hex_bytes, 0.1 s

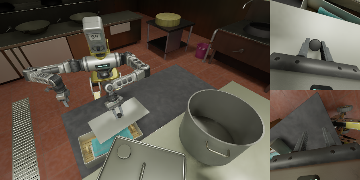R -495 739 651, 0 100 0, -25 0 97, 44. L -113 751 545, 29 88 -39, -80 0 -60, 31. Base. Camera 892, -1 69 73, 100 1 0

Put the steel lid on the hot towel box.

80080080080080080098D7FB803801800800800FFF7B280176F
